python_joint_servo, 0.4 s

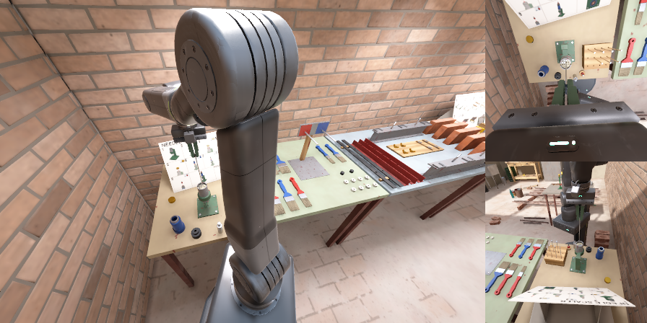R joints -53 17 86 0 78 27, 364 292 376, 0 0 -100, 42 -91 0, 5. Torso joints 487. Base. Camera -87 17 768, 74 14 -66, 19 -98 0
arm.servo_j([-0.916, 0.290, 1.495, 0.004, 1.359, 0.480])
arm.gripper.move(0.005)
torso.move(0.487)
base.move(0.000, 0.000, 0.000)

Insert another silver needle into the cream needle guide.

arm.servo_j([-0.915, 0.298, 1.518, 0.004, 1.328, 0.478])
arm.gripper.move(0.000)
